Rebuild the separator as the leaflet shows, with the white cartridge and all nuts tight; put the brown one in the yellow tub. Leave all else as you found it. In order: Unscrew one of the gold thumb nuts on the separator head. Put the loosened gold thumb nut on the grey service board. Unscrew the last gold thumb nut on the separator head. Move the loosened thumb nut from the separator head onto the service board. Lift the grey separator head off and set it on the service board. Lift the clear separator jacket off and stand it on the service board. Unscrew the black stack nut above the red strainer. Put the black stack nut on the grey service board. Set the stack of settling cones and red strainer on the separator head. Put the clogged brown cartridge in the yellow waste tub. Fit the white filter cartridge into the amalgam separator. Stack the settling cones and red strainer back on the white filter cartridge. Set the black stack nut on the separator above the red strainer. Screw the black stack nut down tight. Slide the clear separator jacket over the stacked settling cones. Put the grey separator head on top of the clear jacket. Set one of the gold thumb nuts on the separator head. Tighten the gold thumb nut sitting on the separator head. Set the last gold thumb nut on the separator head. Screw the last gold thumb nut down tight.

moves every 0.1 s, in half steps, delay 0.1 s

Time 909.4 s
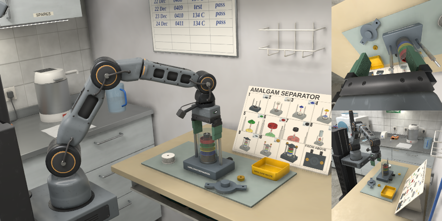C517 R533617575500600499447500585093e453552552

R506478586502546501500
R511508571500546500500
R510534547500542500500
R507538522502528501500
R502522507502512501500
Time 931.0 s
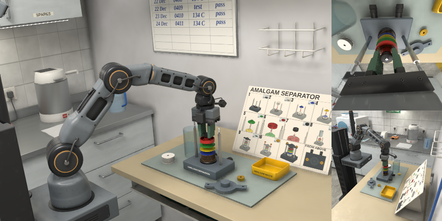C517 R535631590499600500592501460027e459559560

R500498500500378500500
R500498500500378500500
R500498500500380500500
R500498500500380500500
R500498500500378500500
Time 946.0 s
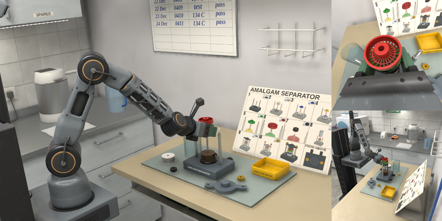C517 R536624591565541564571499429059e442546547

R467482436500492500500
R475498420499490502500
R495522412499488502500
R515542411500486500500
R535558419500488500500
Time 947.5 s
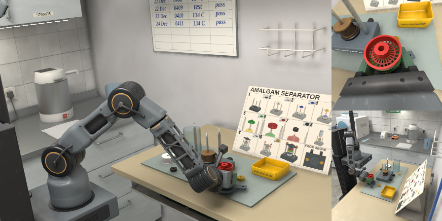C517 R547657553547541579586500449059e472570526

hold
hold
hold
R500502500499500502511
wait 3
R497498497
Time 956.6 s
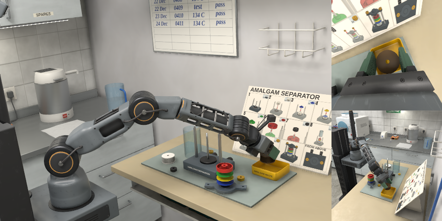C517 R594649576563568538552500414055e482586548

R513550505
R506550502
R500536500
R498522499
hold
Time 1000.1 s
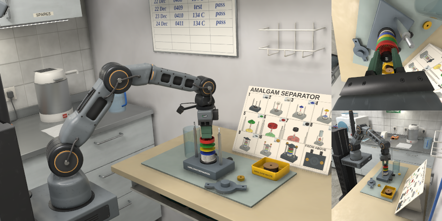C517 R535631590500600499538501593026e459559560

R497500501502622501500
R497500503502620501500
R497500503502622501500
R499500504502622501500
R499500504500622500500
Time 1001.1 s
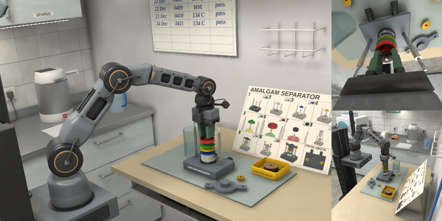C517 R535631590499600500560500420027e459559560

R499500502500464500500
R501500498500410500500
R501500496500384500500
R501500498500382500500
R500500500500382500500
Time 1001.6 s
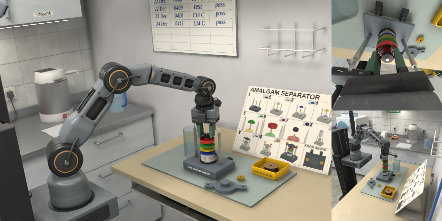C517 R535632591499600500598501480035e459559560

R500500500500380500500
R500500500500382500500
R500500500500382500500
R500500500500382500500
R500500500500380500500
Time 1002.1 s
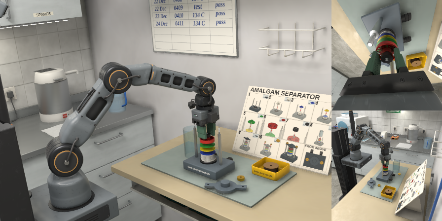C517 R535632591499600500563500578035e459559560

R500500500500382500500
R500500500500382500500
R500500500500382500500
R500500500500382500500
R500500500500380500500
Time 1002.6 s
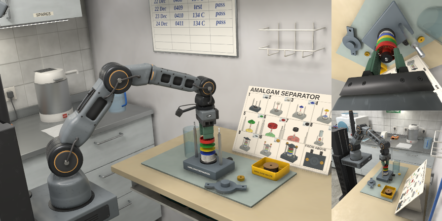C517 R535632591499600500460499592035e459559560

R500500500498380499500
R500500500498382499500
R500500500500388500482
R500498500500426500500
hold
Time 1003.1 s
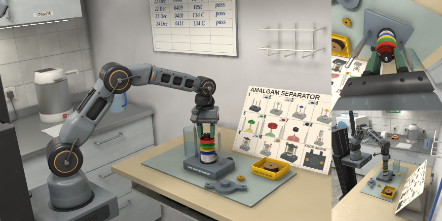C517 R535631591499600500402499518035e459559560

R500500500500538500500
R500500500502592501500
R498500499502618501500
R498500499500622500500
R497500501500622500500
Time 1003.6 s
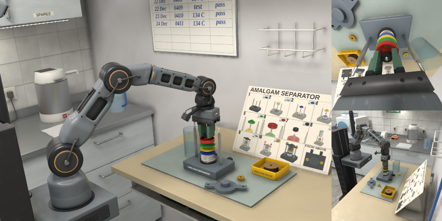C517 R535631591500600500440500580026e459559560

R497500501502622501500
R497500501502622501500
R497500501502622501500
R497500503502622501500
R497500503502622501500
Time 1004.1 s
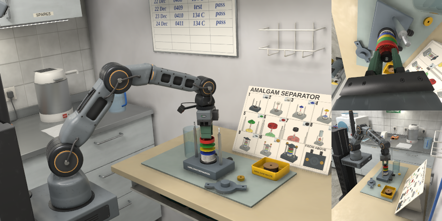C517 R535631590499600500555501584026e459559560

R497500503502624501500
R499500502500624500500
R500500500500624500500
R501500498500622500500
R499500497500624500500
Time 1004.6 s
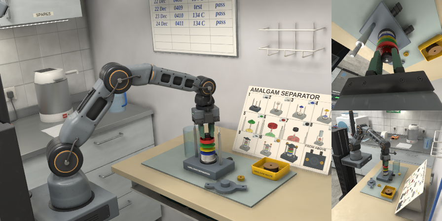C517 R535631591499600500599501488027e459559560

R499500497500618500500
R498500499500576500500
R498500499
hold
hold
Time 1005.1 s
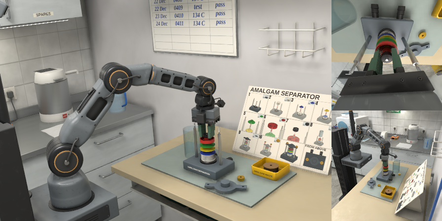C517 R535631591499600500584501446025e459559560

R498500499500522500491
R498500499500540500500
R498500499500532500500
hold
R499500502500506500500
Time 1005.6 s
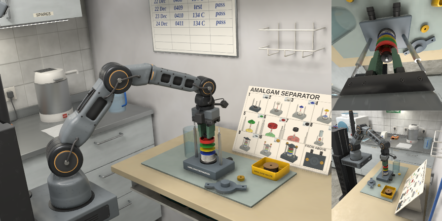C517 R535631590500600500574500433026e459559560

hold
hold
hold
R497500501500502500511
hold
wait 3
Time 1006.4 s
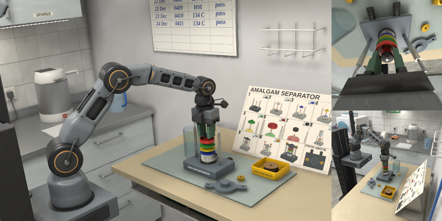C517 R535631591500600500573500432037e459559560

R503500499
R501486498
R500460500
R500430500500492500540
R500408500500480500540
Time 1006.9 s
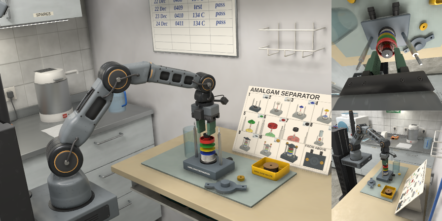C517 R535624591500600500574500433037e458558559

R498396499500470500540
R496392499500464500540
R493392502500458500540
R489394502499450502540
R477404508499436502535
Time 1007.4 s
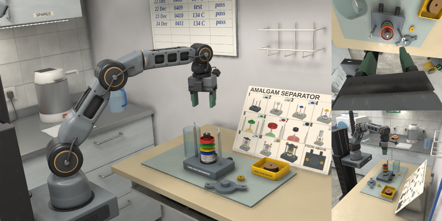C517 R534595591500600500593500463068e456556559

R463418518500418500500
R453446538500406500500
R449482560500400500500
R457518578499400502500
R471540587500406500500
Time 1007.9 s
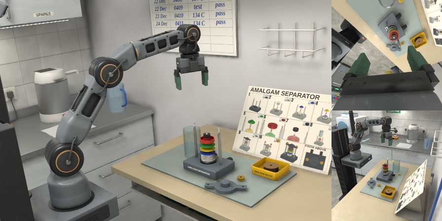C517 R523585603499600500589501546094e450554563

R485554589500414500500
R495566584500420500500
R504576574500422500500
R508584563500424500500
R509592549500428500500
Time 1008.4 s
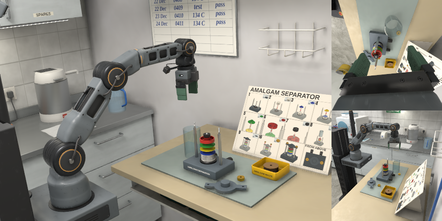C517 R521603624499600499533501594094e454561573

R507600531502432501500
R504602517502442501500
R502596505501452498500
R501572503501468498500
R500534500500486500500
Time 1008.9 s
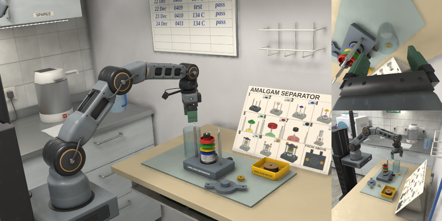C517 R522628628499600500485500599094e456565576

hold
hold
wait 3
R501500498
hold
hold
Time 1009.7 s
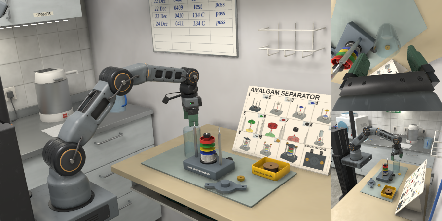C517 R522629628499600500484500599094e456565576

R500498500
hold
R500504500
R500524500
R500546500
R500556500
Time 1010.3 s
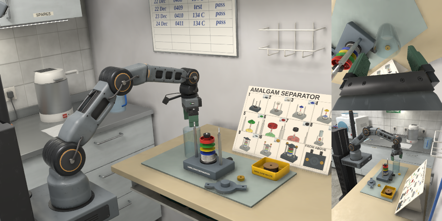C517 R522632628499600500484500599094e457566577

R500552500
R500532500
hold
hold
R500500500500500500470
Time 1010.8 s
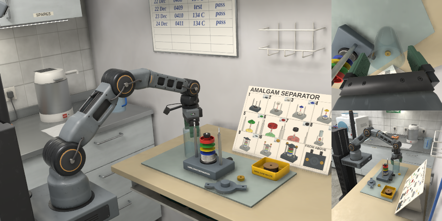C517 R522641628499600500484500599094e458567578

hold
hold
hold
hold
hold
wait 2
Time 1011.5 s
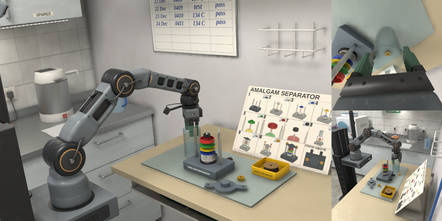C517 R522641628499600500484500599074e458567578

hold
hold
R500470500
R501440498
R500414496
R501404492
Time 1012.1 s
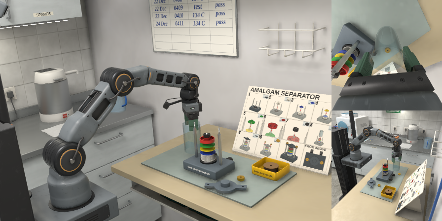C517 R522630628499600500484500599074e457565576

R504398491
R504398484
R506402479
R508402473
R511406466
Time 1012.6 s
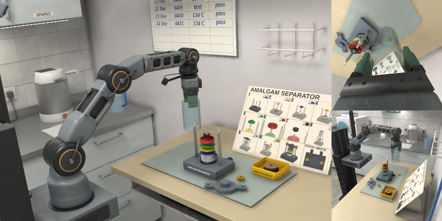C517 R524600622499600500484500599074e456563573

R515410456
R520424443
R525438430
R529462419
R531490413
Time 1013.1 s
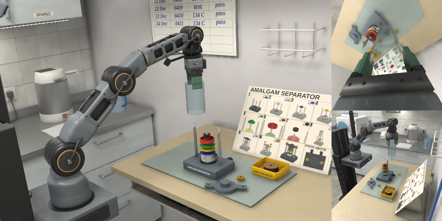C517 R530585607499600500484500599074e460563568

R530524417
R526550427
R517562451
R508556473
R504534491
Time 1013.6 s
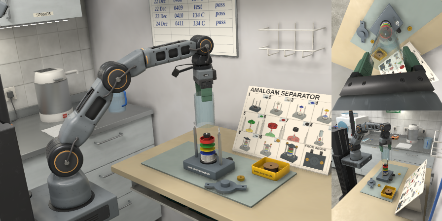C517 R535596591499600500484500599074e457557559

hold
R500500500
hold
R500502500
R498522499
R498544499
R497560501
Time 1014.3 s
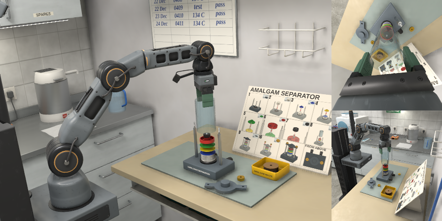C517 R535601590499600500484500599074e457557559

R499566502501500498500
R500570500
R500568500
R500568500
R500566500
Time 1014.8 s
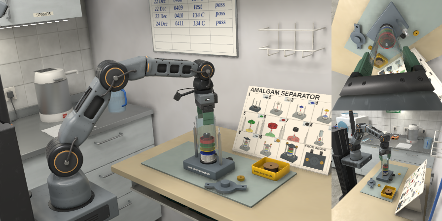C517 R535619590500600500484500599074e457557559

R500550500
R500530500
R500520500
R500516500
R500510500
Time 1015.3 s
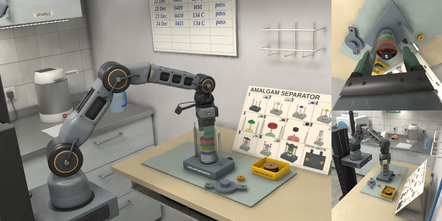C517 R535630590500600500484500599074e459558560

hold
hold
R500502500500500500511
hold
hold
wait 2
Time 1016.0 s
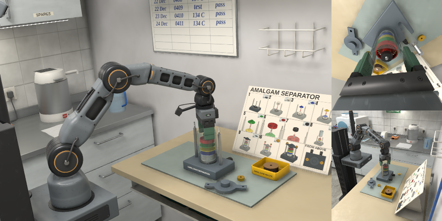C517 R535631590500600500484500599085e459559560

hold
R500486500500498500500
R500464500500496500500
R497448486500478500463
R492444460500450500500
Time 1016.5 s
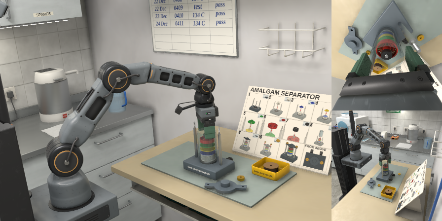C517 R535626590500600500480500598085e457557559

R488462431500432500500
R488486410498430499500
R493514401497436501500
R503536405497442501500
R514554413500448500500
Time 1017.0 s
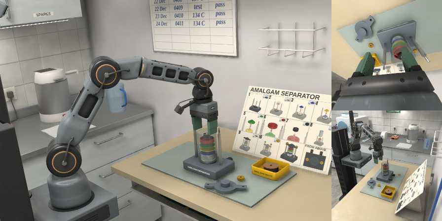C517 R532622569500600500430500571059e452552549

R524568426500452500500
R534578440498458499500
R541586454498462499500
R543584467498468499500
R540578479498472499500
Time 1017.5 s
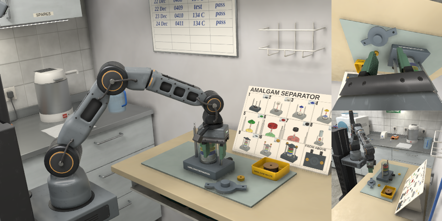C517 R540642553499600500407499538048e464560545

R532556489500480500500
R517526496
hold
R499498502
hold
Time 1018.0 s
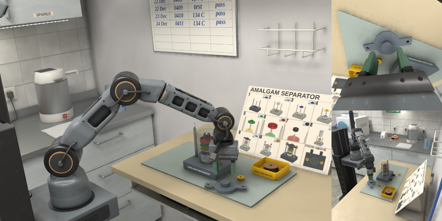C517 R545651550499600500404499527048e469565545

hold
R499524502
R499548502
R501558503
R500550500
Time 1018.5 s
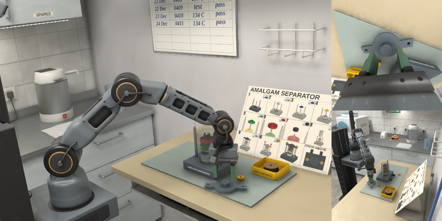C517 R546658551499600500404499527048e471568545

R500530500
hold
R500500500
R498500499500500500474
R500500500
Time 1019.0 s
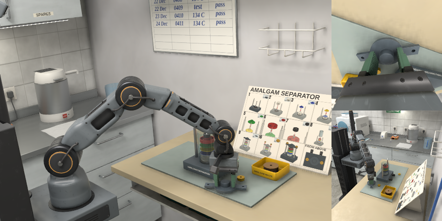C517 R545663551499600500404499527048e473570545

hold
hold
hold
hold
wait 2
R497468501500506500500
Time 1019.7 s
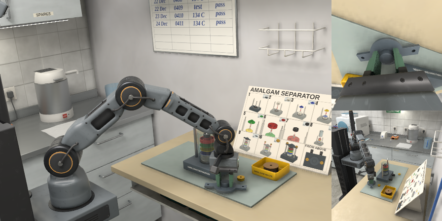C517 R546663551500600500404499527032e473570545

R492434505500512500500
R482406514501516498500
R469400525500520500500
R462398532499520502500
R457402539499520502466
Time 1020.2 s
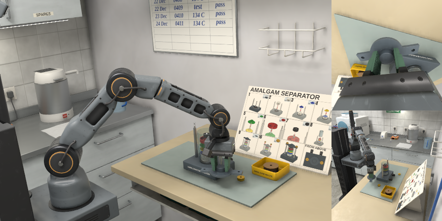C517 R541643554500600500408500540034e461558546

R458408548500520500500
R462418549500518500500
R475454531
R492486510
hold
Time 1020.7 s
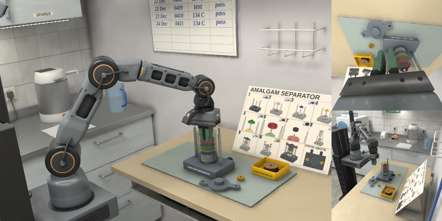C517 R532624564500600500414501551001e452551548

R501502498500500500540
R505520493500498500540
R514544486500494500540
R521566478500490500540
R525574475500490500540
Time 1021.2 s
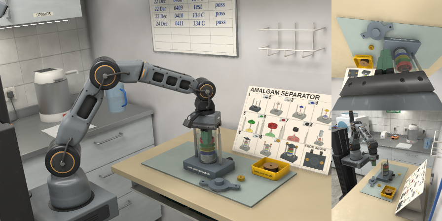C517 R534630562500600500413500549003e456554548

R523578473500490500540
R525576473500490500500
R519562477500490500500
R515546484500494500500
R507524492
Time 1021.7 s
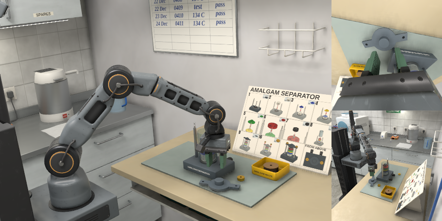C517 R540650555500600500409500541047e465561547

R503508497500498500500
R500500500
hold
R500502500
R500520500
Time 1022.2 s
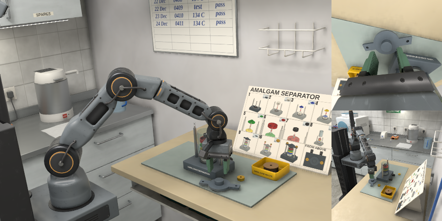C517 R541651555500600500408500540047e466562547

R500544500500502500500
R500556500
R500552500
R500532500
R500512500
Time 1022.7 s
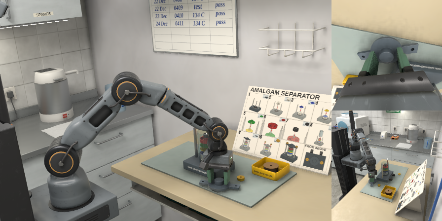C517 R541663555499600500409499540047e470566547

hold
R500500500500500500475
hold
hold
hold
hold
